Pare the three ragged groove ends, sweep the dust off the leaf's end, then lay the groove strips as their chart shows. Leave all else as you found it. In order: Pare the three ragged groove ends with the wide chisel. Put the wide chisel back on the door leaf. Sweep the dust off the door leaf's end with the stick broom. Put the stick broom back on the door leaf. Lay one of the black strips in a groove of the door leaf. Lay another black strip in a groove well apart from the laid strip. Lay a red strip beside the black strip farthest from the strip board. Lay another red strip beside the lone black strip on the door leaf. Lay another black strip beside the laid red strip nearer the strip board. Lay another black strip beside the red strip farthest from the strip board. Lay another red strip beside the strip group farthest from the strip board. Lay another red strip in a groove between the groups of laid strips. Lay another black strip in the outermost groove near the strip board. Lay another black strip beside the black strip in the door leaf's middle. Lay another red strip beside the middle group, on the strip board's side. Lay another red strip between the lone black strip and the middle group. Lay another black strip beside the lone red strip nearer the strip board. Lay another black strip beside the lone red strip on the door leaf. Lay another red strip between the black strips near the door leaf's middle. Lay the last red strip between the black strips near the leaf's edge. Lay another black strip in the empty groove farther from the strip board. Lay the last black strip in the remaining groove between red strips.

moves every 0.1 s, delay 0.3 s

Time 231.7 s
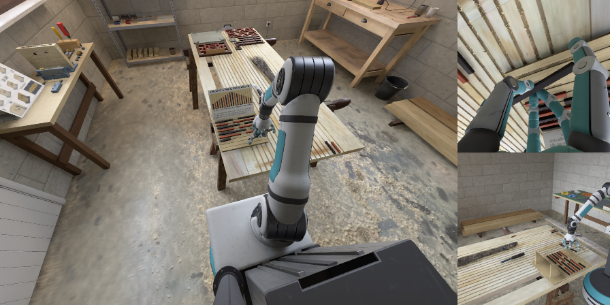C557 R548683405501600502452499588011t500487646i589471645m508511645r492511645l410471645e541552329 E485556

R527502489501482498500
R527503489501482498500
R527503488501481499500
R527502489501481499500m500494498
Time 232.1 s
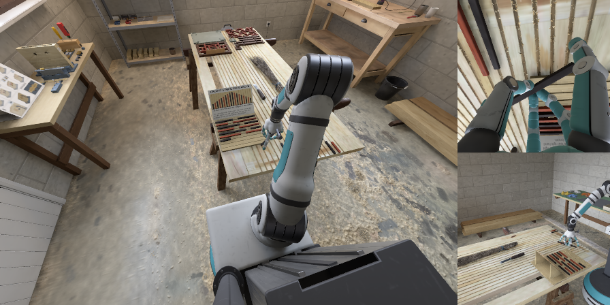C557 R562683399502600504429498571011t500486646i589471645m508511645r492511645l410471645e547549325 E485556

R526502489501482498500
R526502489501482498500
R526502488501482499500
R527502488501482499500
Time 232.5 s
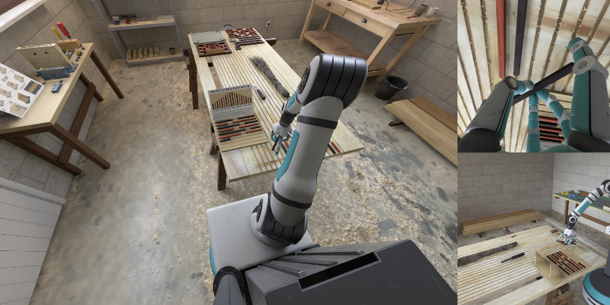C557 R575685394502600506411499545011t500486646i589471645m508511646r492511645l410471645e552549323 E485556

R527502489501482498500
R526502489501482498500
R526502489501481498500
R526502488501481499500
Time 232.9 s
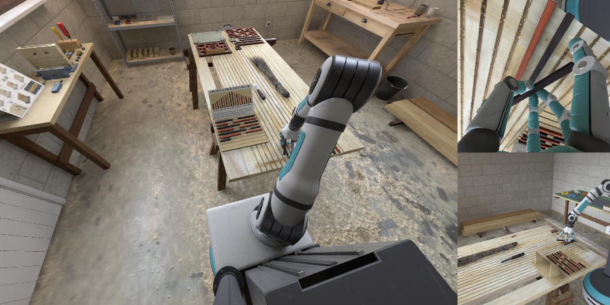C557 R587686389502600508402500519011t500486646i589471645m508511646r492511645l410471645e557549321 E485556

R525503489501482499500
R522505491501485499500
R517508493501489499500
R509508495501494499500
